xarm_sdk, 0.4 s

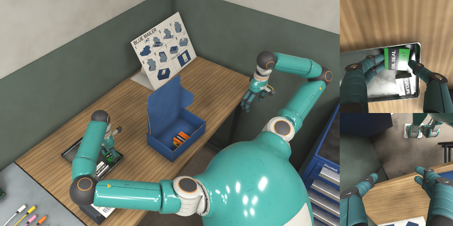R 276 -288 178, 1 0 -100, -2 100 0, 81, tips 0 -50 146, 12 48 147, -12 48 147. L 507 330 24, 0 0 -100, -99 -12 1, 51, tips 0 34 146, 12 -33 147, -12 -33 146. Base. Camera -254 541 1053, 57 -40 -72, -58 -81 0
right.set_servo_cartesian([275.6, -288.3, 177.9, -179.8, 0.6, -178.8])
right.set_gripper_position(543)
right.move_thumb(0.0, -49.5, 145.8)
right.move_index(11.5, 48.2, 146.8)
right.move_middle(-11.5, 48.2, 146.6)
left.set_servo_cartesian([507.4, 329.7, 24.0, 179.7, -0.2, -82.9])
left.set_gripper_position(341)
left.move_thumb(0.0, 34.3, 145.6)
left.move_index(11.5, -33.4, 146.6)
left.move_middle(-11.5, -33.3, 146.4)
base.move(0.0, 0.0, 0.0)

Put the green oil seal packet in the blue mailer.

right.set_gripper_position(545)
right.move_thumb(0.0, -49.3, 145.8)
right.move_index(11.5, 48.4, 146.9)
right.move_middle(-11.5, 48.6, 146.5)
left.set_servo_cartesian([507.5, 329.7, 24.0, 179.7, -0.2, -82.9])
left.set_gripper_position(219)
left.move_thumb(0.0, 24.3, 143.8)
left.move_index(11.5, -25.5, 145.7)
left.move_middle(-11.5, -26.4, 145.6)
